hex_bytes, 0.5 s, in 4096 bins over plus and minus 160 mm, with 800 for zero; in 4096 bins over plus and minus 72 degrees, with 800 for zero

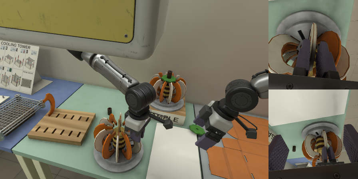R 246 381 376, -33 94 9, -26 0 -97, 94. L 37 442 408, 1 100 0, -51 0 -86, 14. Base. Camera 577, 3 52 86, 100 -6 0

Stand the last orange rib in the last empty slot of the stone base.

80080080080080080000B4A67FE4427F680364AC90800800800
